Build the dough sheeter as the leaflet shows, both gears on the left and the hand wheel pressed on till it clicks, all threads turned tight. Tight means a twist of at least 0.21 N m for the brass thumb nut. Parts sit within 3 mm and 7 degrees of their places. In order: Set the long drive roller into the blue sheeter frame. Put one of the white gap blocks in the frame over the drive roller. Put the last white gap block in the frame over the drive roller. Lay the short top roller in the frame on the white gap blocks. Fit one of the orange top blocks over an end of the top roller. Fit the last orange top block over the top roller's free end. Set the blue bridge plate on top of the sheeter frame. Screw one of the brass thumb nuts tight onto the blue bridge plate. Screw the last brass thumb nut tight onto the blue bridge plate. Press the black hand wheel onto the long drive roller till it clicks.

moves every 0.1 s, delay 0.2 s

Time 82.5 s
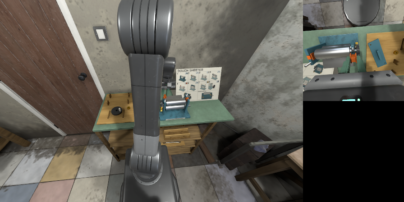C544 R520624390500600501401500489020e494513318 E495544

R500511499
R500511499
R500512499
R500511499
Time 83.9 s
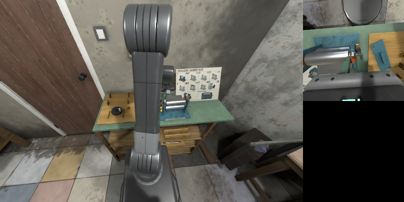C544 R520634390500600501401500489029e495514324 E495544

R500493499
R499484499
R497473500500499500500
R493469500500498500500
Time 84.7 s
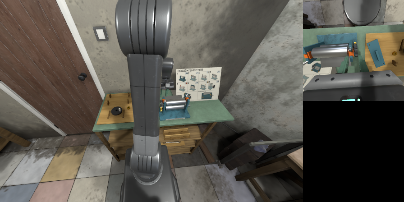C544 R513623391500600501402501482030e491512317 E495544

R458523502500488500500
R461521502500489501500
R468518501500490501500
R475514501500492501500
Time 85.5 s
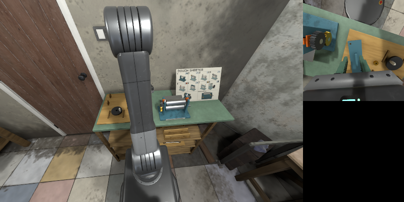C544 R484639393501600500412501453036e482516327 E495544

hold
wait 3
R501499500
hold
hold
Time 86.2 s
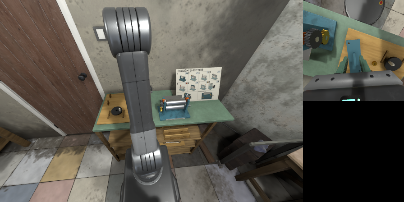C544 R483639393500600500412500453036e482516327 E495544

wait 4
R498507503
R495515509
R491525515
R489531519
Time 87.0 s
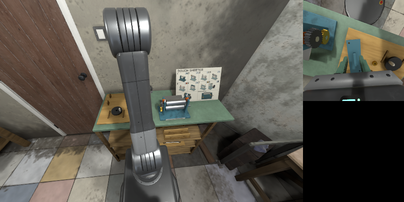C544 R483641394500600500412500453036e481517331 E495544

R488534520
R489533519
R492530514
R495525508501500501500
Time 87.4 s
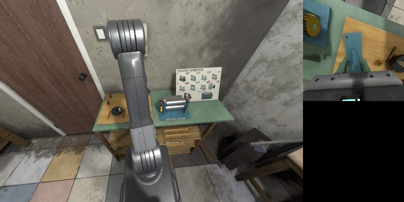C544 R478655403501600499412500453036e476526346 E495544

R498519503
R500513500
R500507499
hold
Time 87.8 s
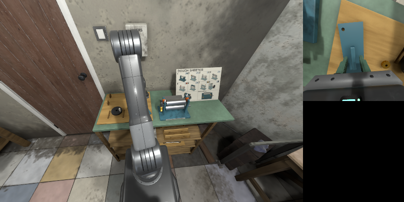C544 R476666406500600500412500453036e473531354 E495544

hold
hold
R500499499500500500464
hold
hold
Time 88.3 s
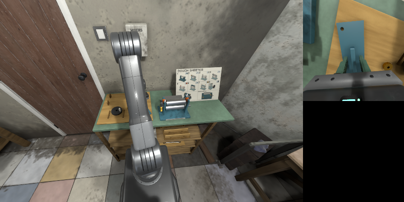C544 R476667406500600500412500453036e473531354 E495544

hold
hold
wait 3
R501492500
R501482499
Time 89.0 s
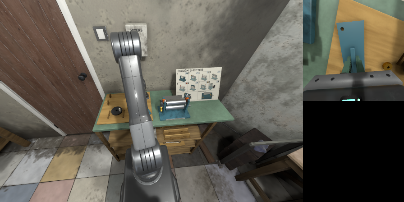C544 R476667406500600500412500453014e473531354 E495544

R504469498500498500500
R508458497501495500500
R513452497501493500500
R516450495500492500500
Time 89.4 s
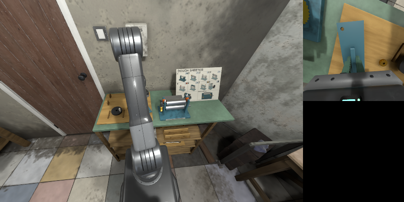C544 R478652405500600500414500448014e476525345 E495544

R517450495500490500500
R518451495500490500500
R520453495500489500500
R523457494500488500500
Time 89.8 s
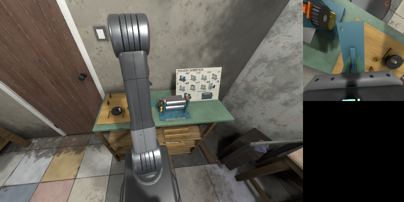C544 R485633404500600500422500438014e483517331 E495544

R527467493500486499500
R530478492500485499500
R531489492500484500500
R532496493500483500500
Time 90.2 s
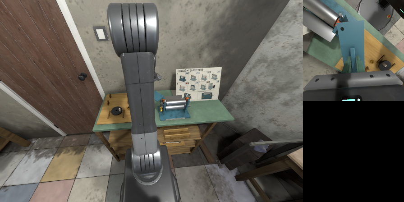C544 R496619401500600500436500423014e488513321 E495544

R533499493500483499500
R534499492500482499500
R535498492500482500500
R535498493500483500500
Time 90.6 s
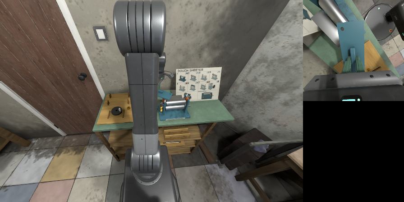C544 R513618398500600500463500407014e492513320 E495544

R534499493500483499500
R534499493500482499500
R535499493500483500500
R535499493500485500500
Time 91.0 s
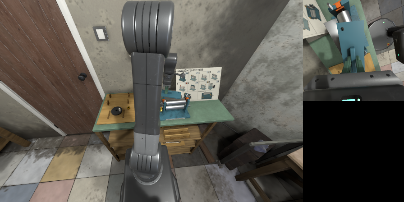C544 R526619395500600500486500401014e496513321 E495544

R530500495500487499500
R522501496500489499500
R515501497500492500500
R510500497501495500500
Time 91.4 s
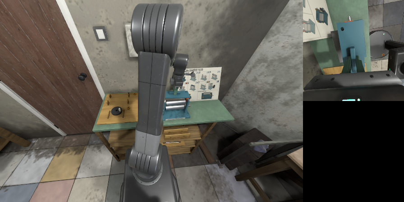C544 R539619393500600500506500400014e500514323 E495544

hold
R500498499
hold
hold
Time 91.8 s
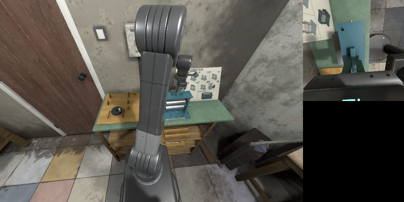C544 R542620393500600500511500401014e501515323 E495544

hold
hold
hold
R498498499
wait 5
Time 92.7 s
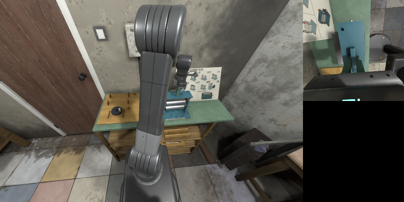C544 R542620393500600500511500401014e501515323 E495544

hold
R499500499
R499502499
R499503499
R499504498499499500500
R499504498
R499504499500500500500
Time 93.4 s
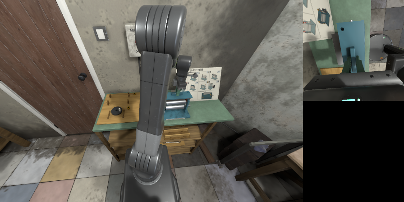C544 R542622393500600500511500401014e502515324 E495544

R500504499
R500504499
R499504499
R499504499
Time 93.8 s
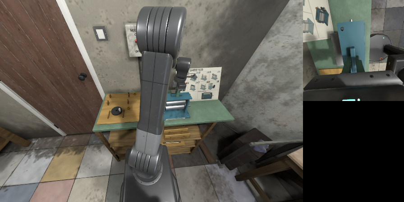C544 R542624393500600500511500401014e502516326 E495544

R499503499
R500503499
R500504499
R499504499
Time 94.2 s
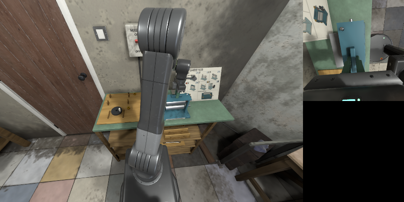C544 R542627393500600500511500401014e502516327 E495544

hold
R499499499
hold
hold
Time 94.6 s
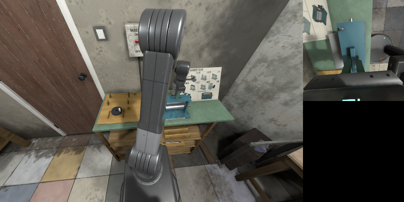C544 R542628393500600500511500401014e503516328 E495544

R499500499500500500514
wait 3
R500500499
R500500499
R499497499
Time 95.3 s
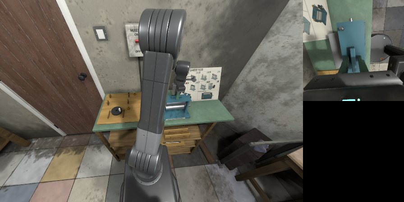C544 R542628393500600500511500401028e503516328 E495544

R499489499
R495482500500499500500
R485480501500497500500
R473484502500494500500
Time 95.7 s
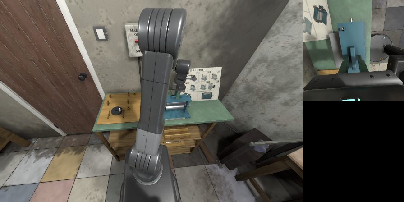C544 R541624393500600500512500401028e502515326 E495544

R460492502500491500500
R451498503500489500500
R449502504500488500500
R450506504500487500500
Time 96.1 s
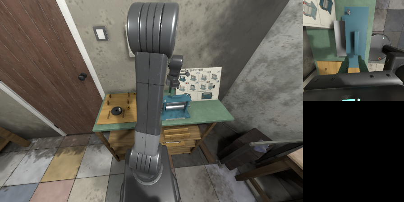C544 R522621395500600500527500404028e496513321 E495544

R452513503500488501500
R453519503500490501516
R454523504500490501500
R454524504501489500500
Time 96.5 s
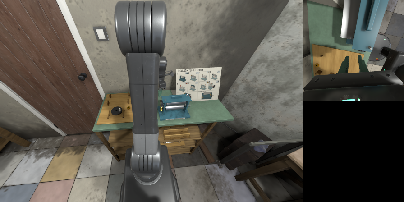C544 R504626396500600499541499409028e489514322 E495544

R455524503501489500500
R455523503500490501500
R455523504500490501500
R455523504500489501500
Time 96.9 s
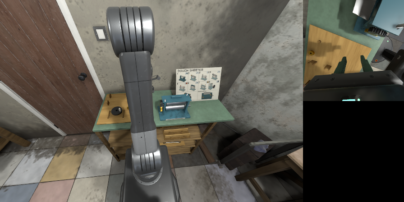C544 R484636398501600500555499417044e482516329 E495544

R455524504500489501500
R456524504501490501500
R457522503501490501500
R460520503500491500500
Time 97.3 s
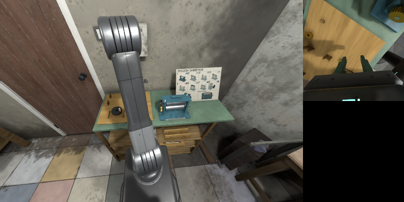C544 R464647400500600500568500427044e472521337 E495544

R467517503500492500500
R475513502500494501500
R483509500500496501500
R490505500500497501500
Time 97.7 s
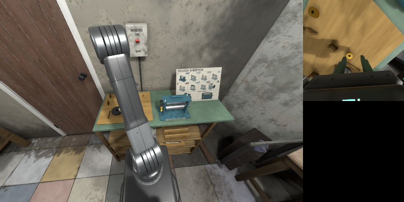C544 R449655401501600500577499436044e463526342 E495544

R496501500
hold
hold
hold
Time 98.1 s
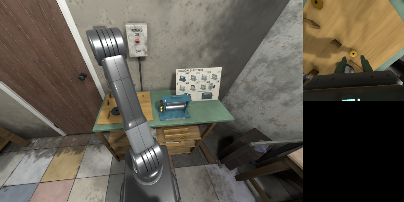C544 R446656402500600499578500438044e461527343 E495544

hold
R502500499
hold
R502499499
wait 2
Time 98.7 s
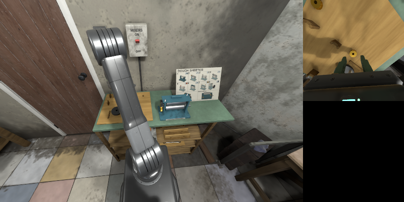C544 R446657401500600499578500438044e461527343 E495544

R501507499
R501516499
R500522499
R500522500501500500500
R501518500
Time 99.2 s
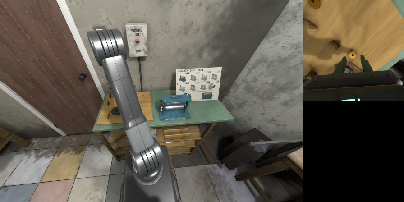C544 R446661401500600499578500438044e459530347 E495544

R501513499
R500506499
hold
hold
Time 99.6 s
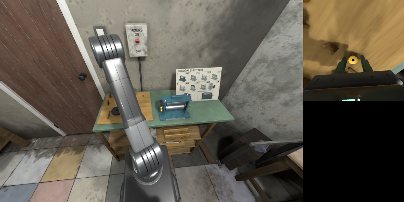C544 R446669401500600500578500438044e457534350 E495544

R501500499
R501500499500500500460
R501499499500500500460
R501499499500500500460
hold
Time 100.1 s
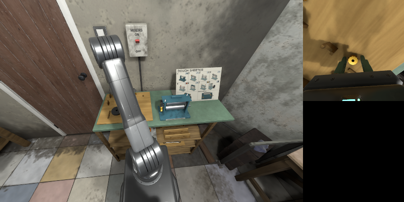C544 R446669401500600500578500438044e457534350 E495544

hold
R500499499500500500472
R500498499
R501491499
R503483499
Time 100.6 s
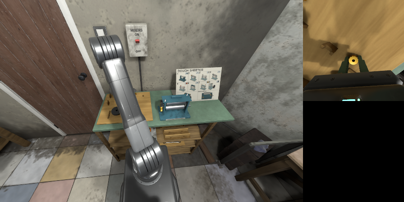C544 R446669401500600500578500438028e457534350 E495544

R512475499500501500500
R523470500500502500500
R534470499500503500500
R541472498500503500500
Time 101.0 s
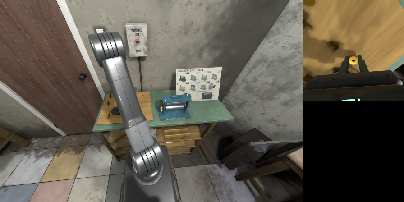C544 R450661401500600500578500437028e463528345 E495544

R544473499500503500500
R545473499500503500500
R545473499500504499500
R544473499500504499500
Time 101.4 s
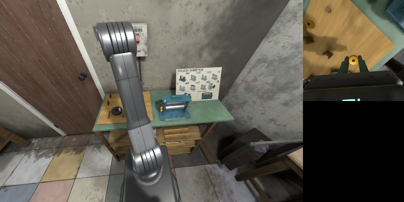C544 R467649401499600500575500433028e475521338 E495544

R544473499500503499500
R544473499500503500500
R544473499500503500500
R544474499500504499500
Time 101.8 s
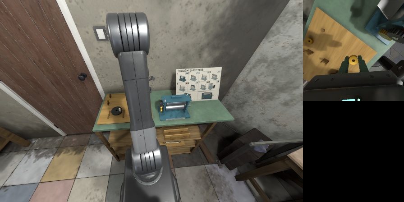C544 R487637401500600500571500430028e484517331 E495544

R545476499500504499500
R546478499500503499500
R547482499500503499500
R548485499500504500500
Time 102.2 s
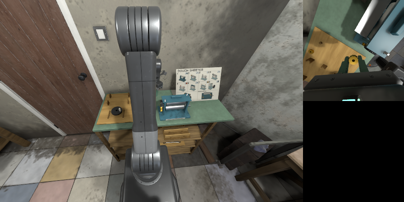C544 R507626401500600500567500426028e491515326 E495544

R550488499500504500500
R550490499500503499500
R550492499500503499500
R550493499500504499500
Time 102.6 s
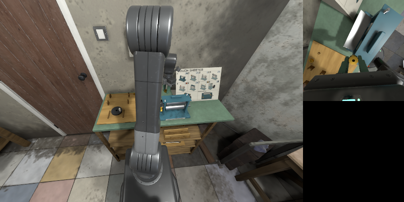C544 R528620401499600500563501422028e498515327 E495544

R549493500500504499500
R546494499500503500500
R539494499500503500500
R531495499500503499500
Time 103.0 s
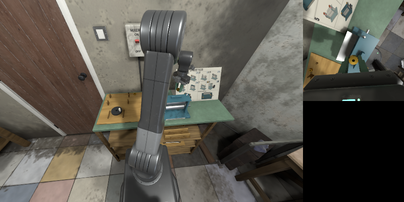C544 R553617401500600500558500419028e507518331 E495544

R521496499
R513498499
R506498499500501500500
hold
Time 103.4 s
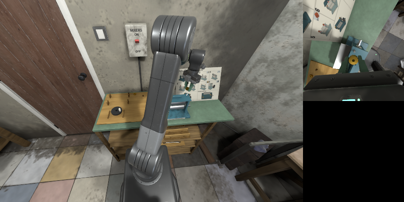C544 R563616401500600500556500417028e511520333 E495544

hold
hold
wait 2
R497499499
hold
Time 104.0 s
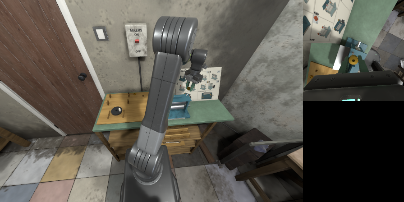C544 R564615401500600500555500417028e512520333 E495544

hold
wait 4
R499500499
R499502499
R499504499
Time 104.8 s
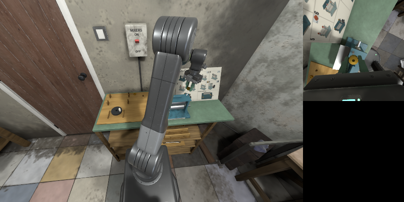C544 R563616401500600500555500417028e511520333 E495544

R499505499
R499505499
R499505499
R499505499
